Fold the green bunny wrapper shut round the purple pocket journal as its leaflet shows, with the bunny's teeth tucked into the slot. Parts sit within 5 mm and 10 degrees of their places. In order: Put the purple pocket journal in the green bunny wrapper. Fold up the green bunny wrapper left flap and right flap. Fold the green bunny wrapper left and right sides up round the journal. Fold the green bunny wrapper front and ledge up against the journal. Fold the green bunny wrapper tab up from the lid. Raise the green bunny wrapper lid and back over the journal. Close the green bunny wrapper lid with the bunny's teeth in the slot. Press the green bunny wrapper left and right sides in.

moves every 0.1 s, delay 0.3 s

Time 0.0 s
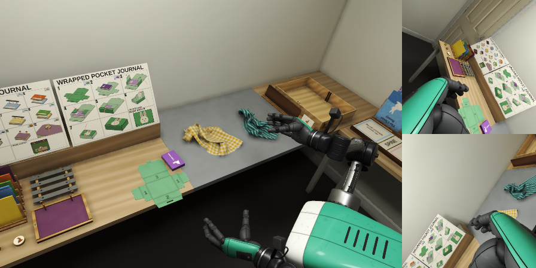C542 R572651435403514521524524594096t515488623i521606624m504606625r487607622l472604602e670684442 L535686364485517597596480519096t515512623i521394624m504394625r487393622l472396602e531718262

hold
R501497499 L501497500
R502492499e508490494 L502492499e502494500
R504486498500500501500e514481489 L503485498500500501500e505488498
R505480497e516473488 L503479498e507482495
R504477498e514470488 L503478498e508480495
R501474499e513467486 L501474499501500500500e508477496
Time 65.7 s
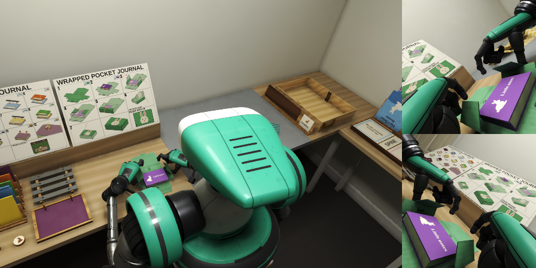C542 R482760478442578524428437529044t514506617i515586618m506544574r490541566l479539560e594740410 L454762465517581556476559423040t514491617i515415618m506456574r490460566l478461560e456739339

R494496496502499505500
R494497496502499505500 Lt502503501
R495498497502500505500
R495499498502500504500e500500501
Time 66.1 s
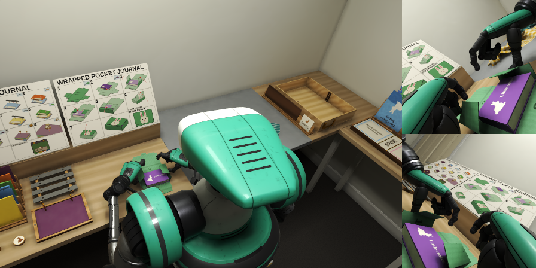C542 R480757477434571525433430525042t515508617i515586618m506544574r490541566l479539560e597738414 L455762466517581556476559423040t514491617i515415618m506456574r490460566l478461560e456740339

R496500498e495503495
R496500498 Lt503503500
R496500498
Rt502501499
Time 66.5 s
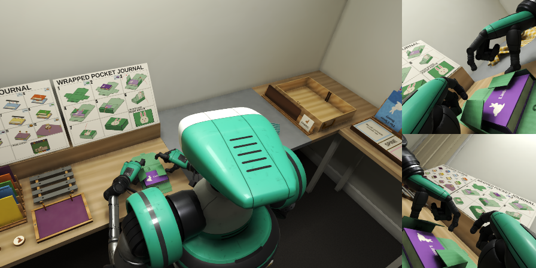C542 R478756476431567526437426523042t514508617i515586618m506544574r490541566l479539560e598738415 L455762466517581556476559422041t514491617i515415618m506456574r490460566l478461560e456740339

Lt503504500
hold
Lt503504501
Re501499502
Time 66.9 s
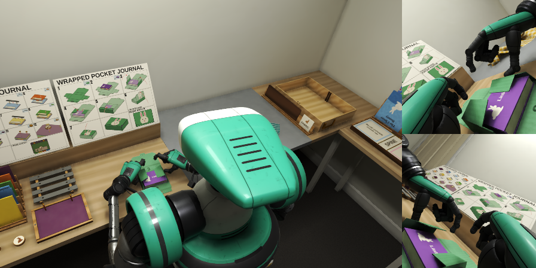C542 R477756475431567526437426523041t515509617i515586618m506544574r490541566l479539560e597738414 L455762466517581556476559423041t514491617i515415618m506456574r490460566l478461560e456740340

Rt502500501e509492515
Re515486526 L501502500
R500501500499501500500e514486525 Lt504504500
Re509490517
hold
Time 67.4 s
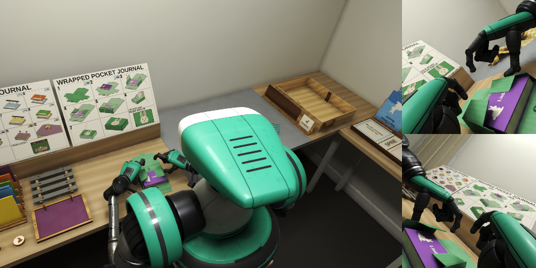C542 R477756475431567526437426523041t515509617i515586618m506544574r490541566l479539560e600735420 L455761466517581556476559423041t515492617i515415618m506456574r490460566l478461560e456739340

Rt501499500e503496507
hold
R500500500
Rt501499500e501498503
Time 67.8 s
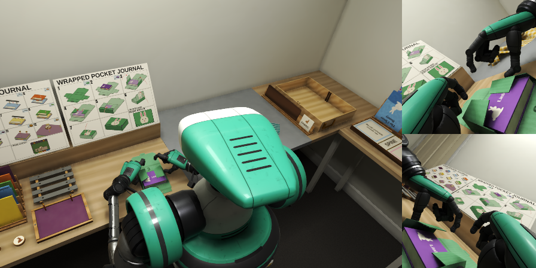C542 R477756475431567526437426524041t515509617i515586618m506544574r490541566l479539560e602732426 L455762466517581556476559423041t515492617i515415618m506456574r490460566l478461560e456739340

hold
Rt501498500
R500500501e501499502
Re501499503
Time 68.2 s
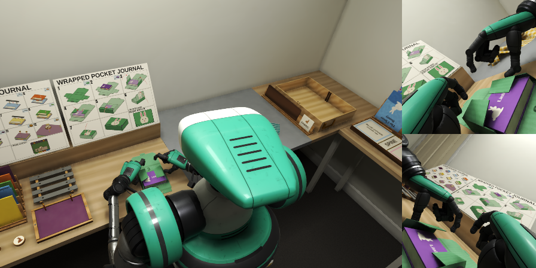C542 R477756475431567526437426524041t515509617i515586618m506544574r490541566l479539560e603731427 L455762466517581556476559423042t515492617i515415618m506456574r490460566l478461560e456739340

hold
hold
R500500500500501500500e500499501
R500500501t500500501e500499502
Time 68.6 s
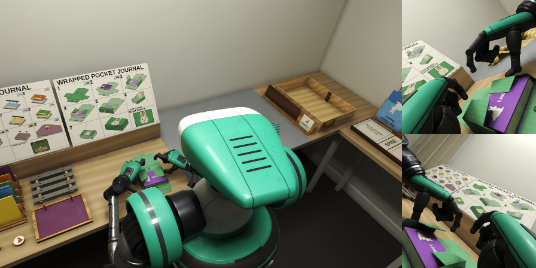C542 R477756475431567526437426524043t516507617i515586618m506544574r490541566l479539560e603731428 L455762466517581556476559423042t515492617i515415618m506456574r490460566l478461560e456740340

R499500501 L500502500t503503500
R500500502
R504500503499500499500t500501500
R510501505499500497500t500501499 L498501498
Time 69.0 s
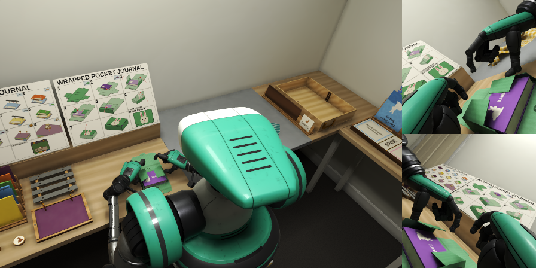C542 R477756476431567526437426524043t515507618i515586618m506544574r490541566l479539560e603730428 L455762466517581556476559423042t515492617i515415618m506456574r490460566l478461560e456740340

R516500508498500495500 L494501497t502502500
R518498509497501494500 L488497494501502500500
R517497509496503492500 L483492492501507500500
R514492504496506492500 L484484491500512500500t499500500
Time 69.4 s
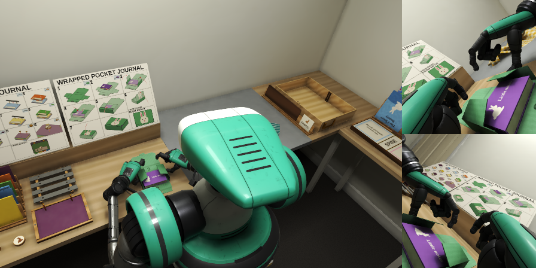C542 R481756478434571525434429525042t515508617i515586618m506544574r490541566l479539560e607726432 L454762465518581556476559423041t518491617i515415618m506456574r490460566l478461560e456739339

R511487495496508492500 L486476492498515501500t498499500
R509488482497510493500 L490473495496517503500
R508492469499511496500 L493475499494517505500t498499500
R505496461500513499500 L494480502492515506500
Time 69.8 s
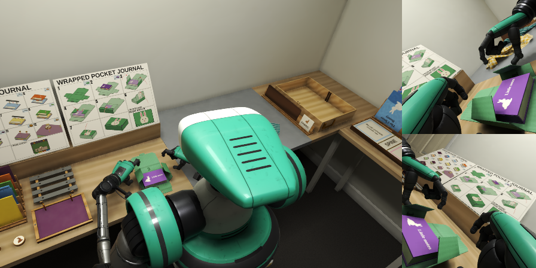C542 R488753480445579526429439535042t515508617i515586618m506544574r490541566l479539560e612719437 L448755461525581552464558427042t517493617i515415618m506456574r490460566l478461560e447736340

R499499460500514500500 L493486505491513508500
R489503465500514500500 L492492508490512509500
R477506474500515500500 L491496510489511510500
R468510484500514500500 L490499512489510510500
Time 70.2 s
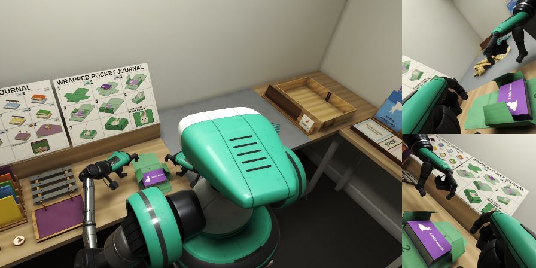C542 R491752464453581534434442548042t515508617i515586618m506544574r490541566l479539560e613729421 L445747461528589536442546432041t515492617i515415618m506456574r490460566l478461560e435729350

R464514493500513500500 L490501513490509511500
R467515500501510500500 L492501512491508510500
R476513505501507500500e469506498 L494501510493506508500
R487509506e485502508 L496501506496504506500
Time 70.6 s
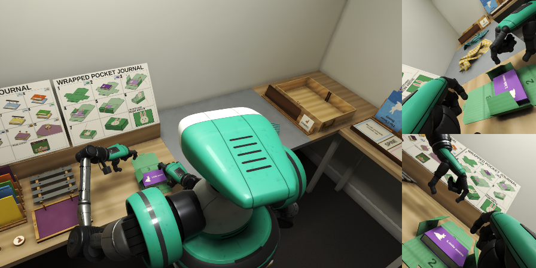C542 R479756456461582543446442561042t515508617i515586618m506544574r490541566l479539560e594741402 L441747465518597517427525437041t515492617i515415618m506456574r490460566l478461560e430720365

R496504504e496500506
hold
hold
hold
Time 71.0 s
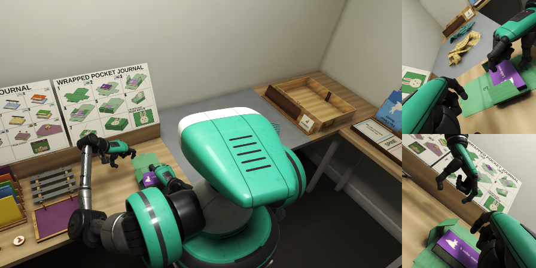C542 R472761458464581546450442564042t515508617i515586618m506544574r490541566l479539560e585742402 L438748468511599509421514440041t515492617i515415618m506456574r490460566l478461560e429716372

Lt505498501i500496501m500500501
Lt529484502i501486500m499499516r500501505l500500501
Lt550462493i505464495m498474544r498491534l500500516
Lt552442477i508456487m498422545r493449554l493478540
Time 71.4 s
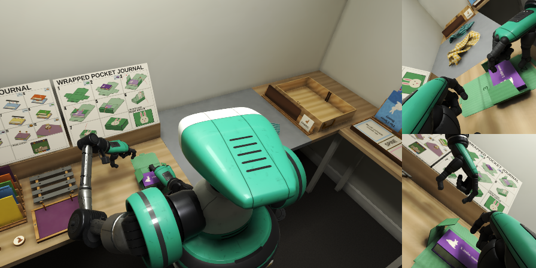C542 R472761458464581546450442564042t515508617i515586618m506544574r490541566l479539560e585742402 L438748467511599509421514440042t516491617i515414618m506456575r490460566l478461560e429716371

Lt528431462i509458479m499400517r493405533l483435537
Lt493436460i507476483m500415484r493405498l479422513
Lt482459474i504490491r498441477l486439488
Lt487483490i502499499m500488489l496475485
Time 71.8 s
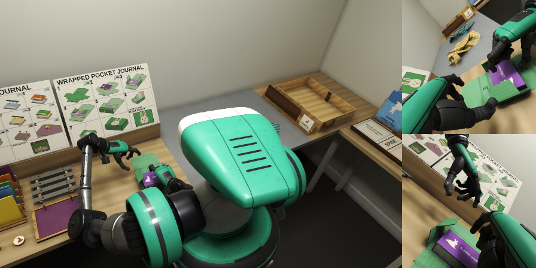C542 R472761458464581546450442564042t515508617i515586618m506544574r490541566l479539560e585742402 L438748467511599509421514440044t576437599i522368607m504389626r484415622l473441600e429716371

Lt496500503i502507507m500522514r501504504
Lt493511513i502518515m500580518r504554522l503522513
Lt484517518i503522517m501607480r507598499l512565509
Lt475520515i501524515m501583443r507593457l517580476
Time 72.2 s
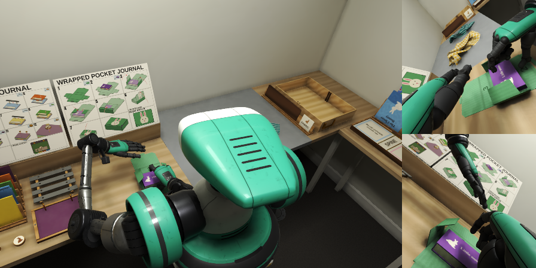C542 R472761458464581546450442564042t515508617i515586618m506544574r490541566l479539560e585742402 L438748468511599509421514440028t560399575i527360600m504353608r482358600l459381589e429716371

Lt481513508r504553441l513557453
Lt489507502i500508504l508520457
Lt495503501i500504502m500500492l503500481
Lt499502501r500499494
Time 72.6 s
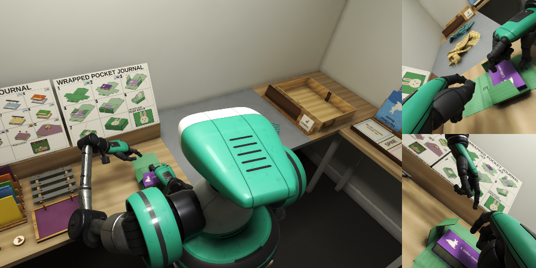C542 R472761458464581546450442564042t515508617i515586618m506544574r490541566l479539560e585742402 L438748468511599509421514440000t537418594i529386619m505460572r490463575l475463574e429716371

R499500499 L504505502499500501500r500499496l501499498
R498500497500497500500 L509514505498501502500t500501500
R498500497 L512524507498502502500t500501499
L513531507499502502500
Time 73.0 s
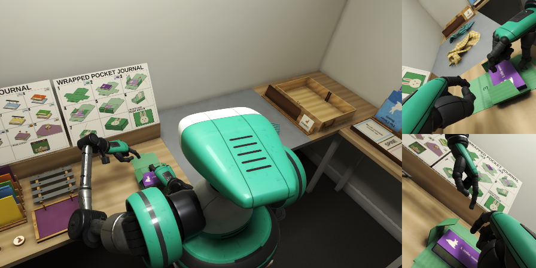C542 R472761458464581546450442564042t515508617i515586618m506544574r490541566l479539560e585742402 L439748468510599508421513440000t533421595i529390621m505460564r490462560l478463555e430716372

R500501500 L510533505499501502500
R499501502500499500500 L506528502
R499501503 L502523501500500501500
R499500503 L501520500
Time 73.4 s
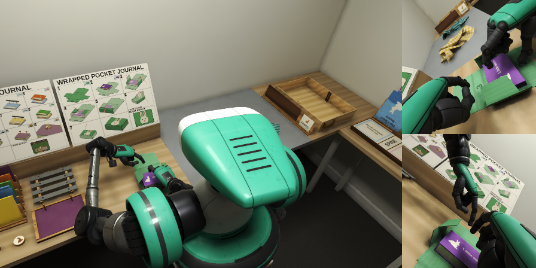C542 R471761457463581545448442562042t515508617i515586618m506544574r490541566l479539560e586742403 L444761471508600505419510442000t533422594i529390621m505460564r490462559l478462555e434718375

R499500503 L500514500
R498500504
R498500505
R498500505 L501505500
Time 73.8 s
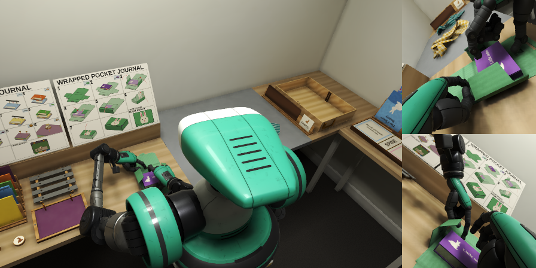C542 R471761458462581545447441562042t515508617i515586618m506544574r490541566l479539560e585742404 L444769471508600506419510442000t533422594i529389621m505460564r490462559l478462555e436719376

R498500504
Li499503501
hold
hold
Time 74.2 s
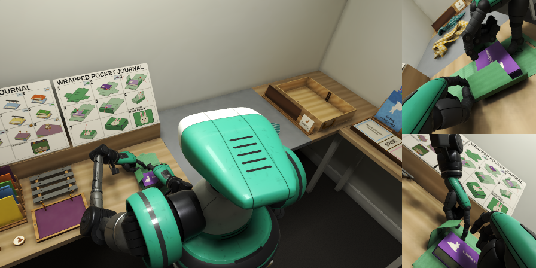C542 R470761460463581545447442562042t515508617i515586618m506544574r490541566l479539560e584742405 L444769471509599507419511442000t533422594i529389621m505460564r490462559l478462555e436719376

Rt499500500 Li499503502
hold
R500500501
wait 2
R500500503
R499500504 Li500502501
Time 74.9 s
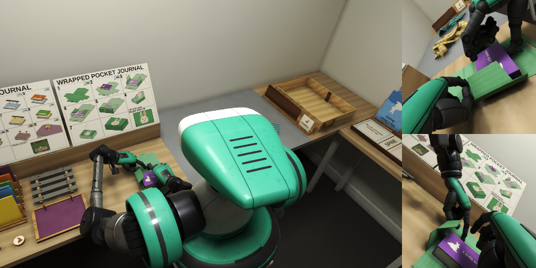C542 R470761460462581545448442562042t515508617i515586618m506544574r490541566l479539560e584742405 L445769471509599507419511442000t533422594i529389621m505460564r490462559l478462555e436719376

hold
hold
Li500503501
Rt501500500
R500500500 L500503500
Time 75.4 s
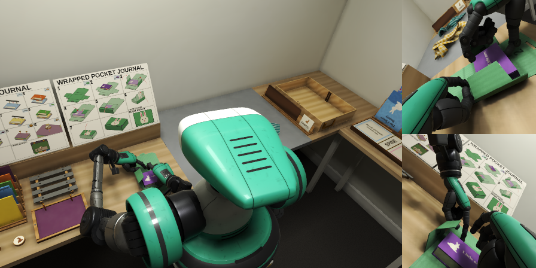C542 R470761461463581545448441562042t515508617i515586618m506544574r490541566l479539560e584742405 L444769471509599507419511442000t533422594i529389621m505460564r490462559l478462555e436719376

R503499495500499500500 L500494499i499503500
R506498489500498500500 L500482499
R511496484500497500500 L500469496
R514495482500496500500 L499462492i500498500
R517494482500496500500e524495499 L497467481i501498500
R519495484499495500500 L497480474499501500500
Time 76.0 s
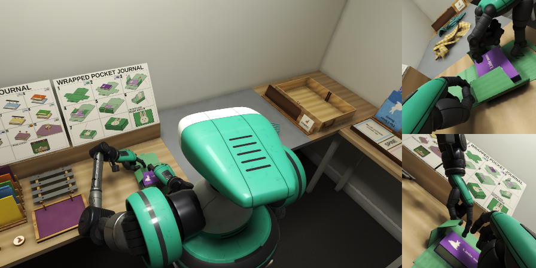C542 R472760457461581544446442560042t516508617i515586618m506544574r490541566l479539560e588742404 L444762471507600506419509442000t533422594i528393622m505460564r490462559l478462555e434718375

R520498486499495500500 L504504477
R520501489500495500500 L512523486
R516505494500495500500 L514527495
R510508498500496500500 L513521502
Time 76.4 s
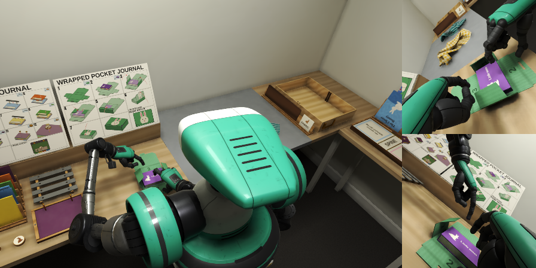C542 R480758450458581540442442557042t516508617i515586618m506544574r490541566l479539560e599739404 L445754461507600505419509442000t533422594i529391622m505460564r490462559l478462554e430719366

R505509500 L507519502
R501508501 L502518501
R499506502 L500512499
R498504503
